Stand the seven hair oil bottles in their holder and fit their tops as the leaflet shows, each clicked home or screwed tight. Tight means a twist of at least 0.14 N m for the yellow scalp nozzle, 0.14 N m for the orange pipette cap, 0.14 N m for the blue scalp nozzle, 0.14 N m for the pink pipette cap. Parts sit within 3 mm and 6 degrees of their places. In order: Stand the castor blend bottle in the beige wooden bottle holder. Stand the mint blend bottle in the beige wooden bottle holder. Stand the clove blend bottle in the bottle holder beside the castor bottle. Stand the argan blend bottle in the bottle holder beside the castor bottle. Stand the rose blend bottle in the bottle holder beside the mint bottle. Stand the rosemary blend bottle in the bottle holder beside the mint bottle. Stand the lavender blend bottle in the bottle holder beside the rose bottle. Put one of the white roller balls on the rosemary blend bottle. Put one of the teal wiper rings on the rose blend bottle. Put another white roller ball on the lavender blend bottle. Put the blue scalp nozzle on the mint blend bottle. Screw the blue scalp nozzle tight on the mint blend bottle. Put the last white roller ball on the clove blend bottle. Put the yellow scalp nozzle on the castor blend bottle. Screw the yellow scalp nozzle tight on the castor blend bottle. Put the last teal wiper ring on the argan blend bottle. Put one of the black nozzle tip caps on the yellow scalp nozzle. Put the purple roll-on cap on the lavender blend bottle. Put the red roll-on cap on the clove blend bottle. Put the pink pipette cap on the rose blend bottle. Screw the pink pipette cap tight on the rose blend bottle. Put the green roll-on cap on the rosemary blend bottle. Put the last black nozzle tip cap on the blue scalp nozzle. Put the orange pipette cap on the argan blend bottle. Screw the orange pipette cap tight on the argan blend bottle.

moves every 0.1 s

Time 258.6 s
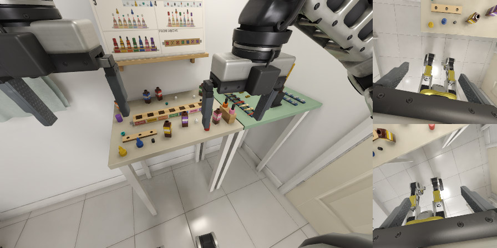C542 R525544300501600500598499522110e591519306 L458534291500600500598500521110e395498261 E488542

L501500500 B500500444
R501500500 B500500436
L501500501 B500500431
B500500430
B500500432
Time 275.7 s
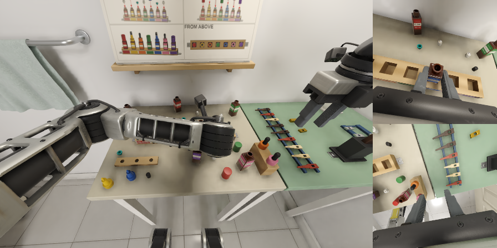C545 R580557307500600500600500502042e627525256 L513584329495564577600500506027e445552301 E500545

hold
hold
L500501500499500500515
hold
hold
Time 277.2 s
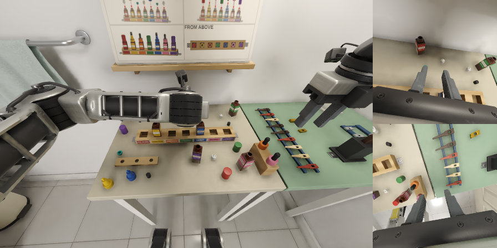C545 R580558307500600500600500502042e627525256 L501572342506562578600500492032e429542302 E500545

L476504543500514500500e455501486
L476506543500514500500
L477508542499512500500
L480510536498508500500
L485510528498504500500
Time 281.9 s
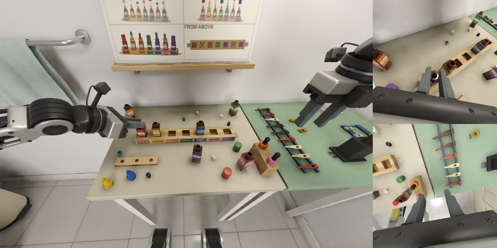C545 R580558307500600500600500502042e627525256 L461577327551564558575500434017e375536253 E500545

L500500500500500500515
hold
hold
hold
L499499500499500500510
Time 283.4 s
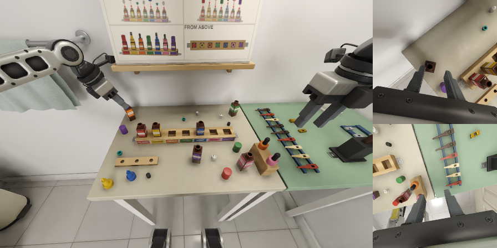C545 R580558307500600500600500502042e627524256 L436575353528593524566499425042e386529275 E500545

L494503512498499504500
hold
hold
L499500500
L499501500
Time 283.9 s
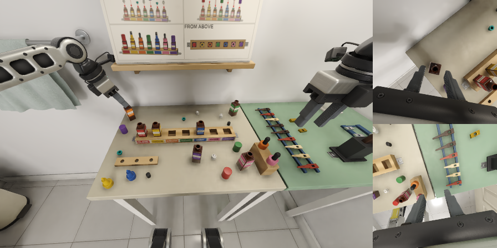C545 R580557307500600500600500502042e627524256 L435575354526594523567500426042e388529278 E500545

L501507501500501500500
L503513501500502500500
L504518502
L504520502
L503518502
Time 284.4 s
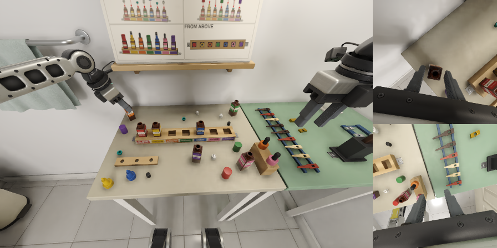C545 R580557307500600500600500502042e627524256 L437583355526594523566500424042e389532279 E500545

L502514502
L501508501
hold
hold
L500499500500500500460
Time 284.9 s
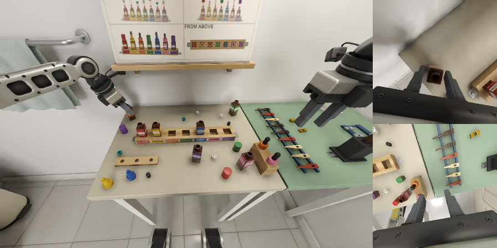C545 R580557307500600500600500502042e627524256 L437587356526594523566500425042e390533279 E500545

L500499500500500500460
L500500500500500500460
hold
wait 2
L499489497
L499478492500501500500
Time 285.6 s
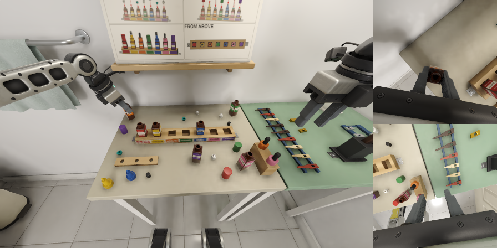C545 R580557307500600500600500502042e627524256 L437585355526594523566500424028e389533279 E500545

L498469481500503500500
L496464470500504500500e484484479
L495462465500504500500
L496464464499504500500
L504468463499506500500
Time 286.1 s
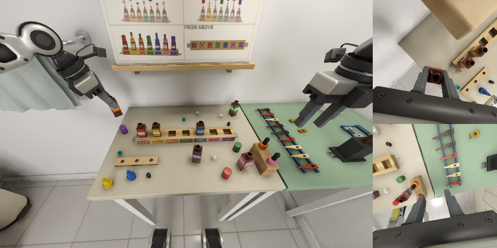C545 R580558307500600500600500502042e627524256 L436565338527594521560501420028e382526268 E500545

L515474463499510500500
L530488467499513500500
L542501473500515500500
L547507476500516500500
L547508478499517500500e514498521
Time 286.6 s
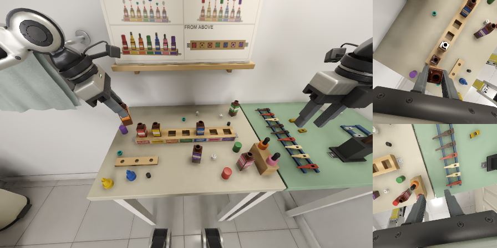C545 R580558307500600500600500502042e627524256 L455562322531594513537501407028e382525269 E500545

L547509478499516500500e515497522
L547510480500516499500e519498524
L546513486500515499500
L544516496500513500500
L536520514500509500500
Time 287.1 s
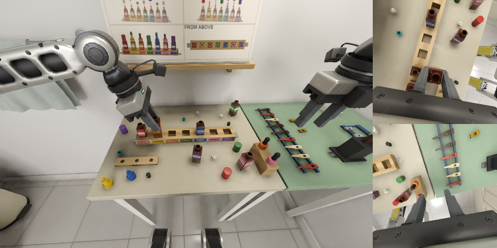C545 R580558307500600500600500502042e627524256 L480569316533594503510500400028e395525284 E500545

L526522528500505499500
L517519529500503499500
L510513523
L505506512
L501502504
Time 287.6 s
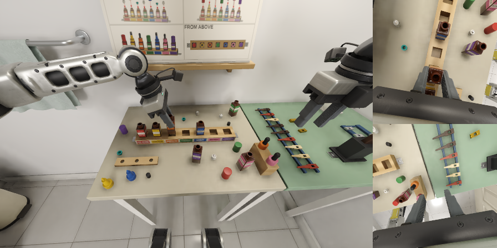C545 R580558307500600500600500502042e627524256 L487577327534594502506500400028e405530292 E500545

hold
hold
L499505500
L499511500
L500513500
L500513500
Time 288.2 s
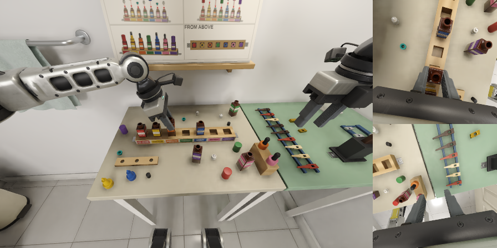C545 R580558307500600500600500502042e627524256 L487581327534594502506500400028e405532292 E500545

L500513500
L500511500
L500506500
hold
hold
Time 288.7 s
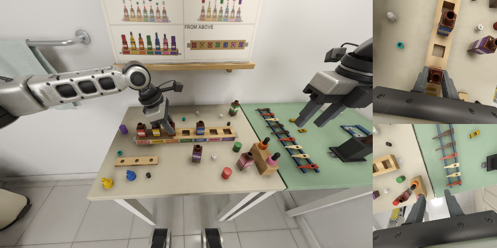C545 R580558307500600500600500502042e627524256 L487585327534594502506500400028e405534292 E500545

L500501500500500500515
hold
hold
hold
L499494500e498494499
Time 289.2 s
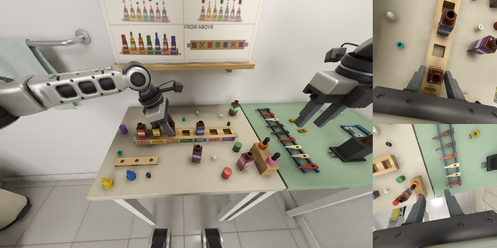C545 R580558307500600500600500502042e627524256 L487586327534594502506500400043e405534292 E500545

Re500504501 L496482500e497489497
L490474497500500501500e493487496
Re500500500 L482472494500500502500e488486491
R500499500501500500500 L472476489500500504500e481487486
Re500502500 L461483482499500506500e476490480
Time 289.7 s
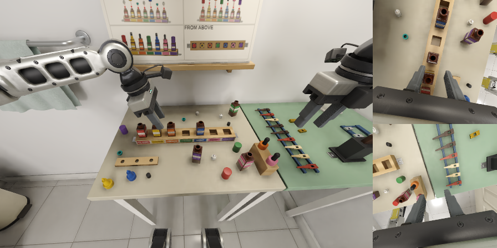C545 R580558307500600500600500502042e627525256 L477573323530595502506500400043e399528288 E500545

R496501495500505500500 L455487479499500507500e473490475
R488504487499514500500 L452488478499500508500
R478507480498525500500 L452487477499500508500
R468511476498535501500 L452487477499501508500
R461516478499541501500 L451488478499501508500
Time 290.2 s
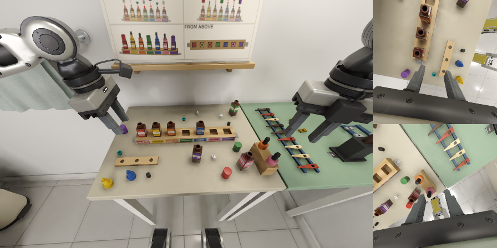C545 R569561297499600498591500459042e626525257 L451565311516599501506500400043e384523272 E500545

R457520484501543500500e491495522 L451488478499500508500
R457523492501544499500 L452487478499500508500
R460524501501546500500 L452487478500500508500
R468523507500541501500 L457489480499500507500
R478518509500531501500 L467491485499500506500
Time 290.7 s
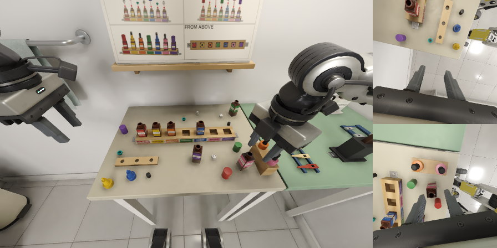C545 R548574296500600500535500406042e618525274 L426559299503600500506500400043e375524252 E500545

R488511508500520500500 L480495491499500504500
R496505504500509500500 L492498496
R499501501 L498499499500500501500
L500500500
hold
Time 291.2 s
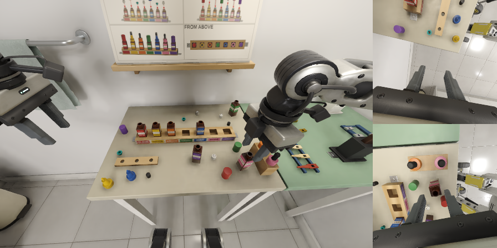C545 R546576297500600500523500403042e615526277 L422558297500600500506500400043e374525249 E500545

R501506500
R501516499501498501500
R500523499
R500524499500499500500
R500519500
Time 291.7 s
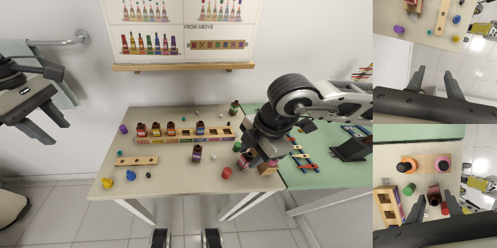C545 R546585297500600500525500403042e616530277 L422558297500600500506500400043e374525249 E500545

hold
hold
hold
R500500500500500500460
R500500500500500500460
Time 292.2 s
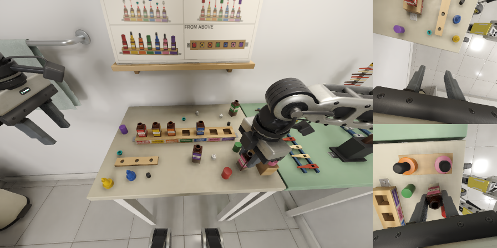C545 R546587297500600500525500403028e616531277 L422558297500600500506500400043e374525249 E500545

R500500500500500500469
hold
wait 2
R497492502500501500500
R492483507500502500500
R483482520500505501500e485489518
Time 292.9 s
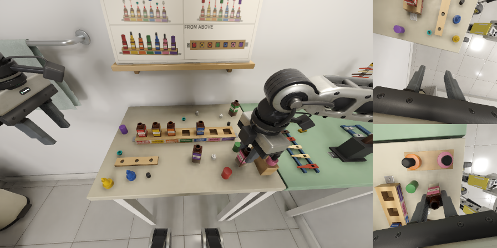C545 R545583298500600500524500403028e614529279 L422558297500600500506500400043e374525249 E500545

R476484532500506502500e477491525
R476486539500506502500e475494525
R478487541500506502500e476495522
R479491543500506501500e472493522
R480495541501506499500e471496521
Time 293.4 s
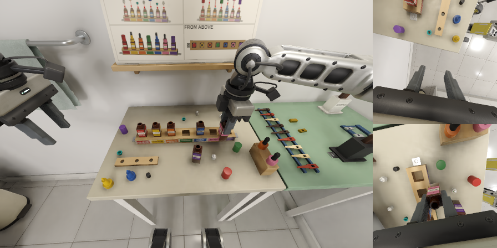C545 R531576321497600499511499401028e600525292 L422558297500600500506500400043e374525249 E500545

R484500533501505498500e474499517
R489503523501504498500
R495503512
hold
hold
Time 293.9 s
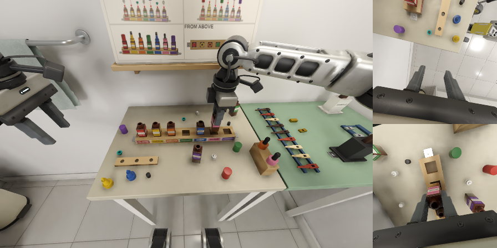C545 R526576330499600500506500400028e592525297 L422558297500600500506500400043e374525249 E500545

hold
R500506500
R500512500
R500514499
R500513499
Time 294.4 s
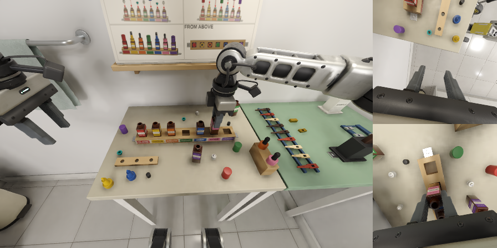C545 R526580330499600501506501400028e592527297 L422558297500600500506500400043e374525249 E500545

R500516500
R500521500
R501519500498500499500
hold
hold
R501510500
